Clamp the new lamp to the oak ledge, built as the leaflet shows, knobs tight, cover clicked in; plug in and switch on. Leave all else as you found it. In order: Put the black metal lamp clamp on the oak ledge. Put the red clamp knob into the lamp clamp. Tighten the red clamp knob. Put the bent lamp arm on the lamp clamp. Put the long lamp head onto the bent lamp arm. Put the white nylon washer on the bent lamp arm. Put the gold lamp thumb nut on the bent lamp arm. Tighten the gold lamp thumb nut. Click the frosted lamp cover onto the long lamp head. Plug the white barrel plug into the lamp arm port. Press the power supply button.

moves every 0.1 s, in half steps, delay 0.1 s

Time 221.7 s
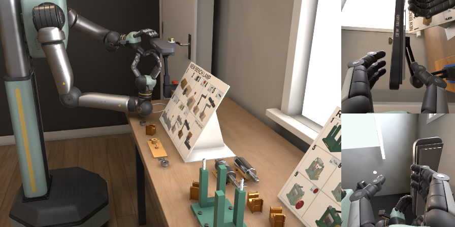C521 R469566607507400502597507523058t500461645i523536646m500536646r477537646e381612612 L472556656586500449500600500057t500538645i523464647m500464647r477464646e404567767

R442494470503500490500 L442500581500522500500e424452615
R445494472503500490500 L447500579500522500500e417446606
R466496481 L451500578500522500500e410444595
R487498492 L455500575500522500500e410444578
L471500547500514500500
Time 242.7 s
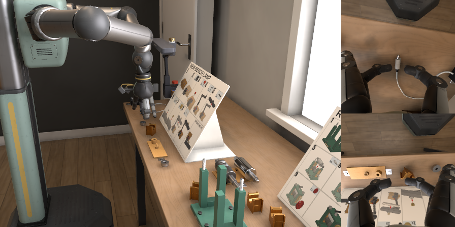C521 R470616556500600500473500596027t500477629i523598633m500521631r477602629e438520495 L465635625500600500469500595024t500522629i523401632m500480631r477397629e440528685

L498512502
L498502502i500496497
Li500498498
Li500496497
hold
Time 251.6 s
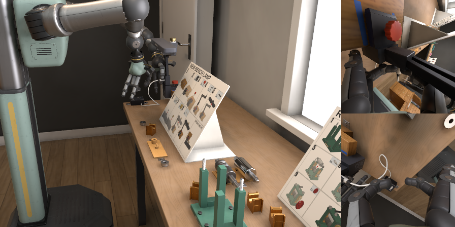C521 R463607628510597522439523424027t500477629i523598633m500521631r477602629e465511544 L485605657517560422513420441004t500513628i523412641m500491630r477416643e410522741

L518498504
hold
hold
L500500498500500500500
hold
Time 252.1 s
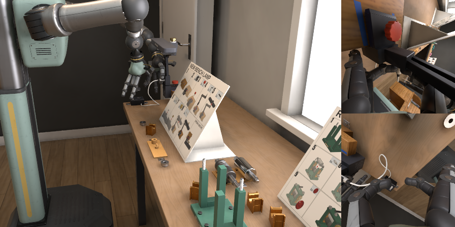C521 R463607628510597522439523424027t500477629i523598633m500521631r477602629e465511544 L485605657517560422513420441004t500513628i523412641m500491630r477416643e410523741

hold
hold
hold
hold
Rt500503502i500501499m500499502r500497503
Rt500516508i500484511m500499510r500479516
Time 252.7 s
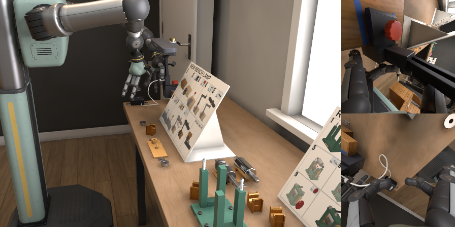C521 R463607628510597522439523424027t500477629i523598633m500521631r477602629e465511544 L485605657516560422513420442004t500513628i523412641m500491630r477416643e410522741

Rt500534510i500454522m500495519r500445527
Rt500549504i500433521m500489521r500425524
Rt500553490i500436512m500493515r500431513
Rt500538488i500457502m500490505
Rt500524488i500478498m500489500
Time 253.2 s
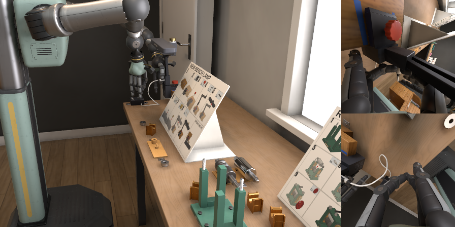C521 R463607628510597522439523424000t500514643i523534658m500523656r477535657e465511544 L485605657516560422513420442004t500513628i523412641m500491630r477416643e410522741

Rt500515489i500497500m500484499r500487498
Rt500506494i500495495m500475492r500486492
Rt500491501i500495480m500472477r500490477
Rt500481502i500496460m500476459r500498461
Rt500479501i500506458m500485456r500509461
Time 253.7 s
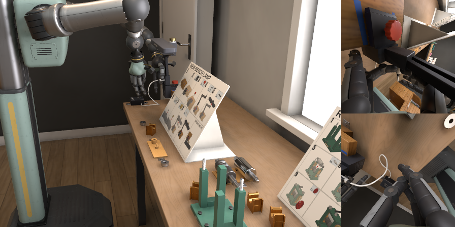C521 R463607628510597522439523424000t500520642i523505651m500527654r477502648e465511544 L485605657516560422513420442004t500513628i523412641m500491630r477416643e410522741

Rt500480503m500486464
Rt500487502m500491479
Rt500493501m500500496r500504497
Rt500496501i500501499m500500497
Rt500498502m500499496 L498498498
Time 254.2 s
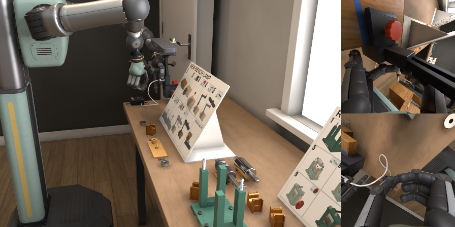C521 R463607628510597522439523424000t500500642i523511609m500514613r477510609e465511544 L485605657516560422513420442004t500513628i523412641m500491630r477416643e410522741

Rm500498497
Rt500501501
Rm500499499
L498498498
hold
Rt500501501m500499499
hold
Rm500499500 Lt500488492m500520486r500496498
L500498498t500496498i500499500m500508496r500499499
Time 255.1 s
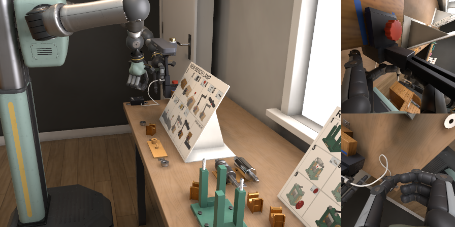C521 R463607628509597522439523424000t500499645i523511609m500512608r477511608e465511544 L484605657516560422514420442004t500513628i523412641m500491630r477416643e409522742

L502498498t500501500m500501500r500501500
Lm500500501r500501501
L502498498t500501500m500500499r500503502
Lm500500499
Lt500503499i500498499m500497499r500497498
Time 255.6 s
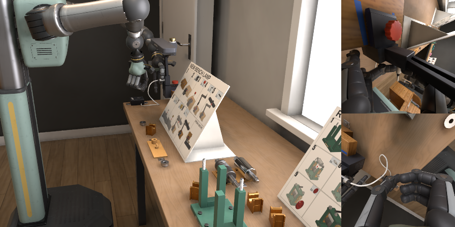C521 R463607628510597522439523424000t500500645i523511609m500511608r477511608e465511544 L485604657516560422514420442008t500515629i523412641m500490631r477416643e409522742

Lt500507500i500494496m500492500r500490494
Lt500512501i500490493m500487499
Lt500509501i500491492m500489500r500490493
Lt500505500m500494500r500492494
Lt500501500i500493494r500492494
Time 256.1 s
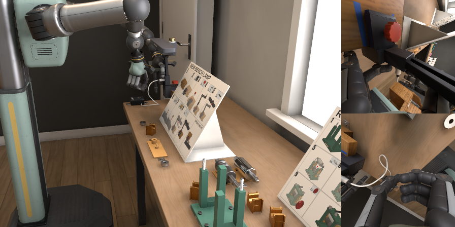C521 R463607628509597522439523424000t500500645i523511609m500511608r477511608e465511544 L485604657516560422513420442028t500524629i523405636m500479630r477408638e410522741

L498500500r500493494
Lr500494495
hold
L498498498500498498500i500497497
Li500497497
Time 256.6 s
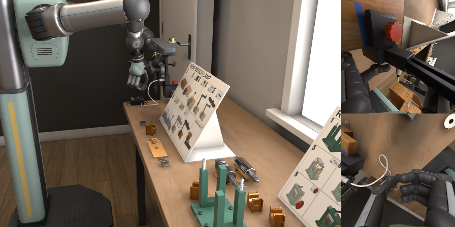C521 R463607628509597522439523424000t500500645i523511609m500511608r477511608e465511544 L485605657516560422513420442030t500525629i523400631m500477630r477399631e410522741

L496498499
Li500496497
L496496501
R494500501500506502500 L493490505i500498498
R476506515505540509500 L492484515
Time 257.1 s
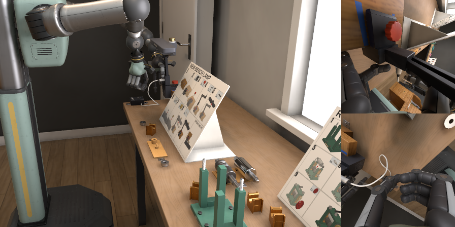C521 R463607628509597522439523424000t500500645i523511609m500511608r477511608e465511544 L485604657518560422513420442030t500525629i523398630m500477630r477397629e409522742

R457510533508578515500 L488478527
R452514544509596519500 L481472536
R453516548509598521500e510530562 L474468541
R462520555509598521500e507530570 L467464550
R471524563509598521500e502534577 L458456557e441492532
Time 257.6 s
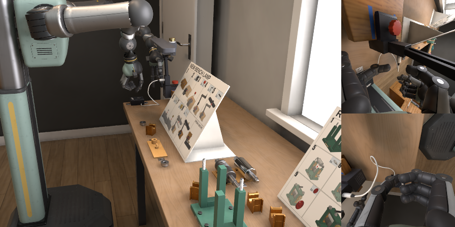C521 R454611637510597522403515480000t500500645i523511609m500511608r477511608e467517555 L481599665518560422514420442030t500525629i523397629m500477630r477397629e402518747

R479526566509592519500 L449456566e426496538
R489524569508584517500 L442458569e427492530
R505526567506568515500 L440460571e423498530
R520532563507552511500 L442466567502502502500e430504525
R525532552505534507500 L464478540
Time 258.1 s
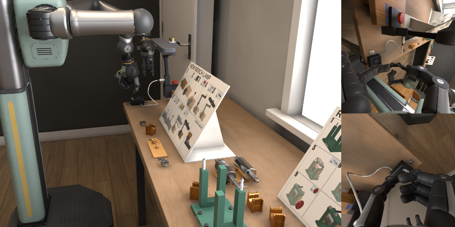C521 R450618656510597520419497558000t500500645i523511609m500511608r477511608e466527576 L467588683518560422513420442030t500525629i523397629m500477630r477397629e381516757

R521530535504518503500 L489492509
R512518516502508500500 L498498498
hold
R498498498
hold
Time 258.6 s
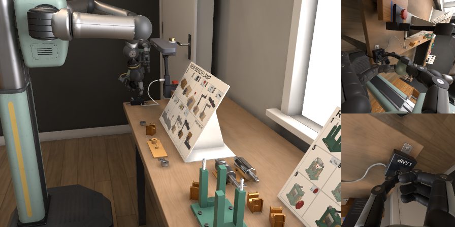C521 R455625664511597520430493571000t500500645i523511609m500511608r477511608e465532582 L463585689517560422513420441030t500525629i523397629m500477630r477397629e375516758

hold
R496502497
R495506495
R495508495
R499510496
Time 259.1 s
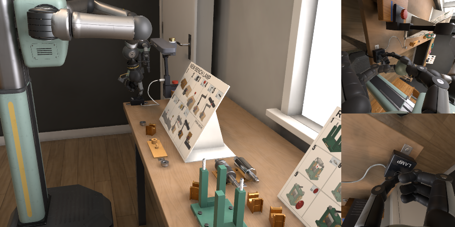C521 R454625664511597520430493571000t500500645i523511609m500511608r477511608e465533582 L463585689517560422513420441030t500525629i523397629m500477630r477397629e375516758

R498510498
R498510498
R498498498
hold
hold
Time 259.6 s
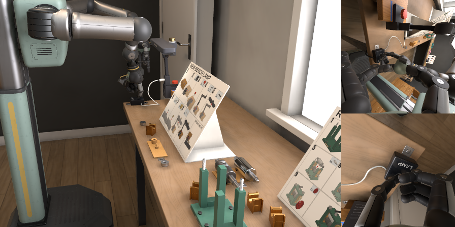C521 R454627664511597521430493571000t500501644i523511609m500511608r477511608e465534582 L463585689517560422513420441030t500525629i523397629m500477630r477397629e376516758

hold
R498498498t500499501
hold
R498490498t500498501
R498472498
R493452493t500499500
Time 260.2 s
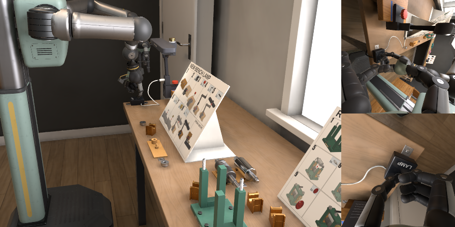C521 R454626664511597520430493571000t500500645i523511609m500511608r477511608e465533582 L463585689517560422513420441030t500525629i523397629m500477630r477397629e375516758

R482432483e505450491
R470426468t500501500e505426480
R457432448e504422468
R449446429e501430460
R453460417e503452448
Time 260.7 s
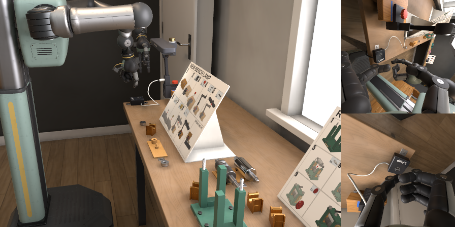C521 R448609658511597521430493571000t500500645i523511609m500511608r477511608e466519577 L463585689517560422513420441030t500525629i523397629m500477630r477397629e376516758

R465476429e505476450
R485490462
R495498489
hold
hold
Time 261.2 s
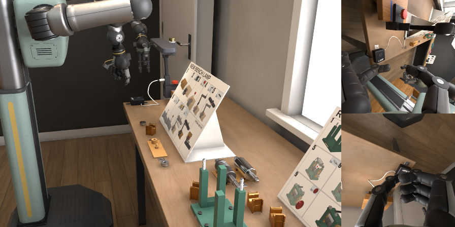C521 R441604644511597521430493571000t500500645i523511609m500511608r477511608e466511568 L463585689517560422513420441030t500525629i523397629m500477630r477397629e376516758

hold
hold
hold
hold
hold
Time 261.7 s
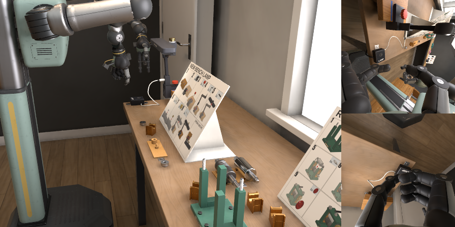C521 R441604644511597521430493571000t500500645i523511609m500511608r477511608e466511569 L463585689517560422513420441030t500525629i523397629m500477630r477397629e376516758

hold
hold
hold
hold
hold
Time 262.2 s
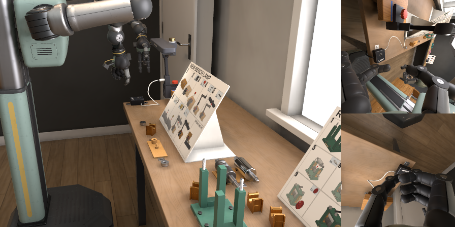C521 R441604644511597521430493571000t500500645i523511609m500511608r477511608e466511569 L463585689517560422513420441030t500525629i523397629m500477630r477397629e376516758

hold
hold
hold
hold
hold
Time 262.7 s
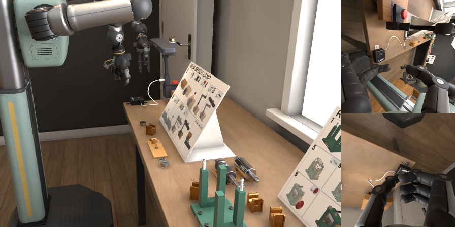C521 R441604644511597521430493571000t500500645i523511609m500511608r477511608e466511569 L463585689517560422513420441030t500525629i523397629m500477630r477397629e376516758

done
